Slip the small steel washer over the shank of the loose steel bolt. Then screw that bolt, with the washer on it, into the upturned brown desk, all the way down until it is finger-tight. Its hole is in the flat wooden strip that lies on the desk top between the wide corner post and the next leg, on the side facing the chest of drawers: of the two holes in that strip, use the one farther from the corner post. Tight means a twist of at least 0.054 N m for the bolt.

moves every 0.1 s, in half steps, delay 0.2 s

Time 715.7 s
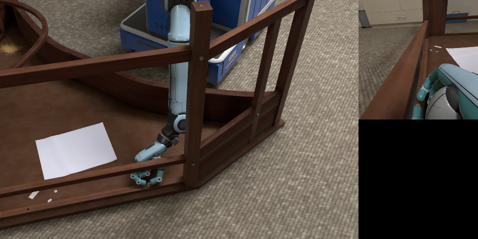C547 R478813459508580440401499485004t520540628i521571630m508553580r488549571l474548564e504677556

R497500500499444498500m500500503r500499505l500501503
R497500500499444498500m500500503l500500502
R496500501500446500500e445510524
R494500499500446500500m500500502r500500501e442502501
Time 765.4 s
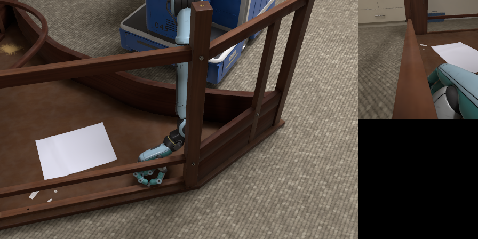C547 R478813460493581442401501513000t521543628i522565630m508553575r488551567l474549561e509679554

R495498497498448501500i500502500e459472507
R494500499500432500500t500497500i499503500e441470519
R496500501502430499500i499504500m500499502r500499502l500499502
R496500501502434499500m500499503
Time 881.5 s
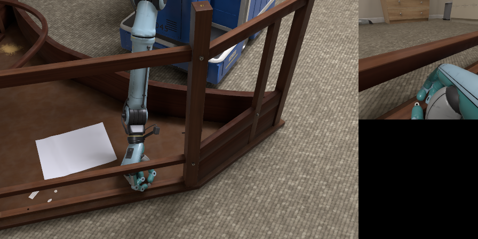C547 R478814460547583469445500417003t520540628i521571630m508552588r488548578l475546571e479677560

Rt500504500i500495500
R500498500t500499499i500499499
R500498500500502500500t501504497i501495497m500500499r500500499l500500499
Rt501508495i502492495m500500496r500500496l501500497
R500500500500504500500t501511494i502489493
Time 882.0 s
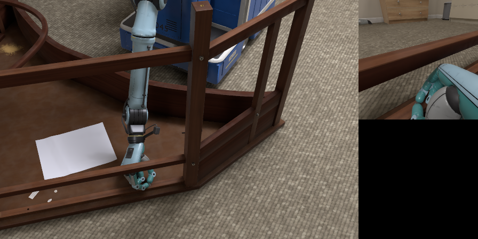C547 R478814460546583469444500417000t521544629i522566631m508552588r488548578l475546571e479676560

R500498500500518500500t500507496i501492495m500500496r500500496l501501497
R501498502500534500500t500504498i501495497m500500496r500500497l501501497
R502498503500548500500i501495497m500500496r500500497l501501497e549494507
R505500503500552500500t501505497m500500496r500501497l500500497e553490493
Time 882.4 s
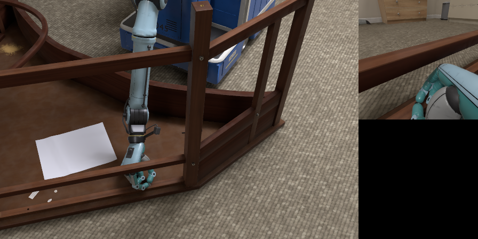C547 R478814460545583467441500419000t521544628i522566630m508552584r488548574l475547567e480676561

R505500503500554500500t502507497i501494497m500500496r500501497l500500497
R505500503501556502500t502508496i501493496m500500496r500501497
R505500503501560502500t502509496r499501497l500501498
R507500502501566502500t503511495i502491495m500501498
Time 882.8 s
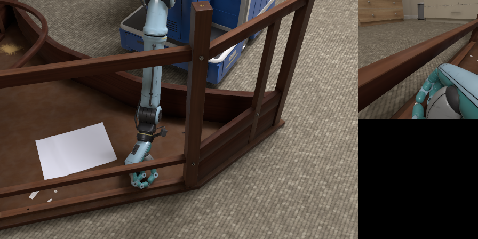C547 R478814460535582455421500439000t520543628i522565630m508552578r489548570l475547564e488675561

R504500499501570502500t502508496i501496498r499502498l500501499
R504500499501572502500t502510496i501495498l500501499
R504500499501570502500t502510496i501494497m500501500
R507500502501560502500t502510496i501493497r500501499
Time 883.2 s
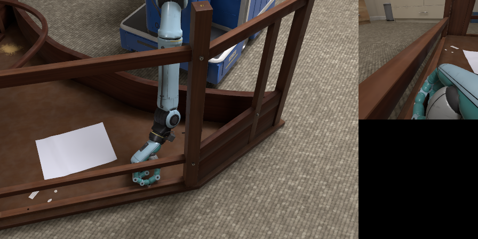C547 R478814461517582446404501471000t520546626i523560627m508553575r488550568l474548562e498673555

R508504504503538500500l500501500
Rm500500499l500501499
Rt501504498i500497499m500501497r500501497l500501498
R500502500501502502500t501499500i500501501r500501498
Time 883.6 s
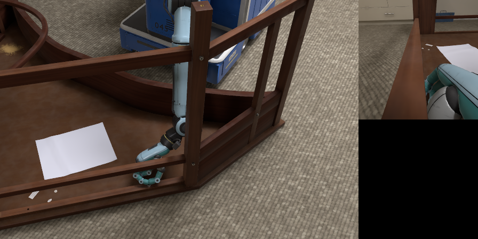C547 R478814460497582443400501506000t520548626i523560628m508554575r488551567l474550561e507677553

Ri500502501m500499502r500500501l501499501
Rm500498505r500499504l501498504
R500502500m500498506r500498505l501498504
R500500500r500499502l501499502
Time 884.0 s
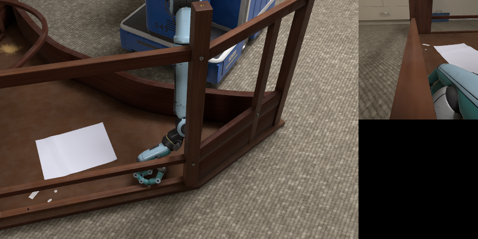C547 R478814461496583444400500508000t520547626i523562629m508554573r488551565l474550559e508678553

Rt500498501i500502501m500500504r500498503l501499502
Rt500495501i499506501m499500507r500499505l501498503
R500500500500498500500t500493502i499509501m499500507l500499506
R499500498500494500500i498507501m500500506r500500503l500499505
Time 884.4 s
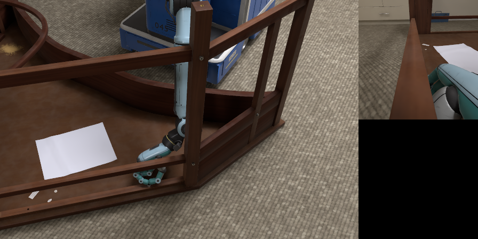C547 R478814461495583444400500508000t521547626i523563629m508552580r488549570l475548563e508678553

R498500497500472500500i499503500r500500502l500500504
R495500497500448500500t500499500m500500502r500500502e458478511
R493502498500432500500r500500502e439478520
R494502499499426498500t500501500r500500502
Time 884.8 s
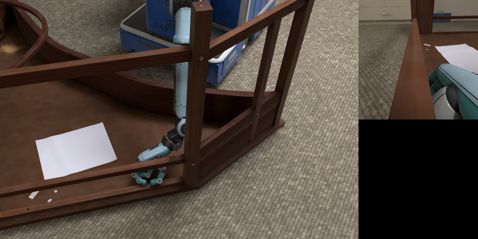C547 R478814460498583444400500504003t521540628i522571630m508552588r488548575l474546569e507677553

R494502499499428498500
R496502501499434498500r500499502
R496500501500440500500
R496500501500444500500
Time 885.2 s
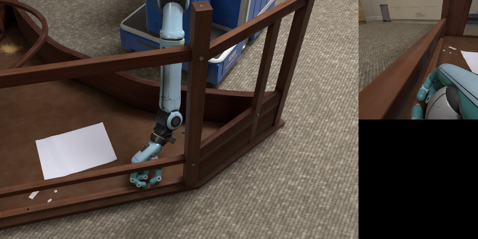C547 R478814460520583448407500464003t521541628i522571630m507552588r488548577l474546570e497674557

R494500499500446500500e446516528
R494500499500448497500e445510508
R495500497500450497500e444502491
R496500498500454497500
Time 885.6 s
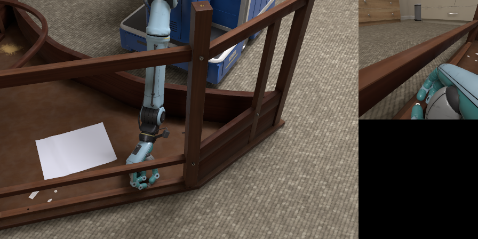C547 R478814460535583457424499435003t521541628i522571630m507552588r488547579l474547570e488677563

hold
R500500503500484497500
hold
R498498501500498500500
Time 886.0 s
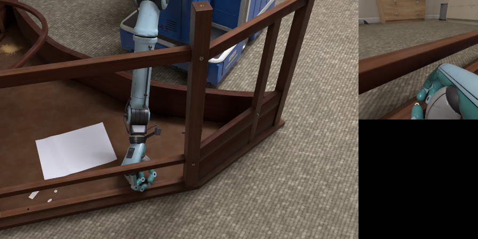C547 R478815460545583468443500418003t521541628i522571630m507552588r488547579l474547570e480677562

R498500501
hold
hold
Rt500504500i500496500
